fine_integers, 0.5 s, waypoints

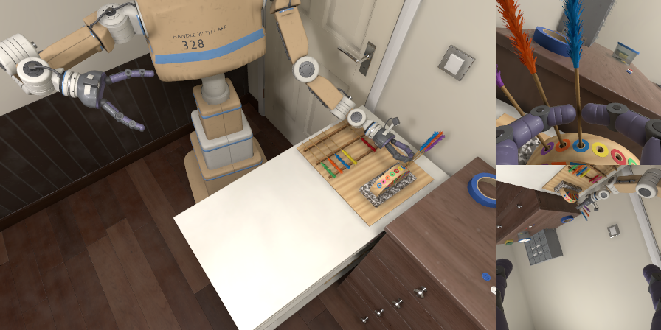R 406 -251 490, 28 88 -38, -85 41 33, 126, tips 0 -74 146, 0 74 147. L 646 524 139, 92 39 -9, 38 -80 46, 5, tips 0 11 130, 0 -10 131. Base. Camera 1042 -173 1062, -52 15 -84, 33 94 -4
40557,-25117,49045,-9186,19025,10333,12610,0,-7439,14612,0,7365,14673,64619,52363,13860,20580,9711,20848,465,0,1131,13019,0,-994,13080,0,0,0

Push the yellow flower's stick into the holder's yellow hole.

40454,-25127,49072,-9180,19030,10342,12610,0,-7436,14613,0,7360,14675,64538,52450,13978,20572,9705,20865,1375,0,1601,13028,0,-1578,13098,-15,0,4
